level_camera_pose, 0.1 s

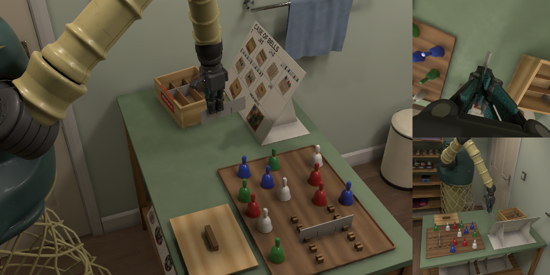R -8 951 1358, 5 100 2, -42 0 91, 2. Base. Camera 1125, -2 62 78, 100 4 0
R498738590505600502458500591002 B500500500

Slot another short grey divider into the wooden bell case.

R490738601506600503457500590000
